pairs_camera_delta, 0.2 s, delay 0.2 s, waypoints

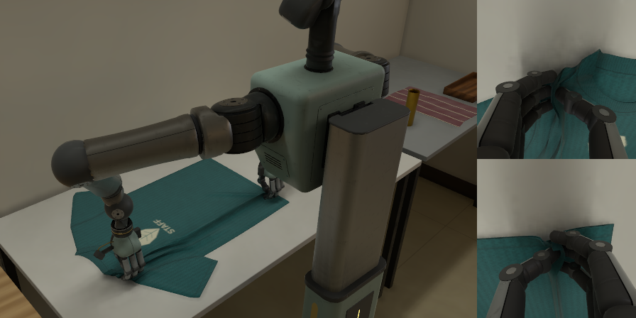R 111 125 1857, -1 86 51, 69 37 -62, 0, tips 0 -4 141, 23 1 142, 0 13 146, -23 4 143. L -323 329 1490, 0 86 51, -69 -37 62, 2, tips 0 7 141, 23 -9 145, 0 -12 146, -23 -9 145. Base. Camera 1064, 2 -86 -51

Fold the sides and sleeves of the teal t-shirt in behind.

R: position x=+0 y=-9 z=-4 rotation rx=+0.5 ry=+0.0 rz=+0.1 thumb thumb_x=+0 thumb_y=+13 thumb_z=-7 index index_x=+0 index_y=-1 index_z=-1 middle middle_x=+0 middle_y=-14 middle_z=-5 ring ring_x=+0 ring_y=-3 ring_z=-2 | L: position x=-2 y=-11 z=-5 rotation rx=+0.4 ry=-0.4 rz=+0.6 grip=-2 thumb thumb_x=+0 thumb_y=-15 thumb_z=-8 index index_x=+0 index_y=+9 index_z=-4 middle middle_x=+0 middle_y=+12 middle_z=-4 ring ring_x=+0 ring_y=+9 ring_z=-4
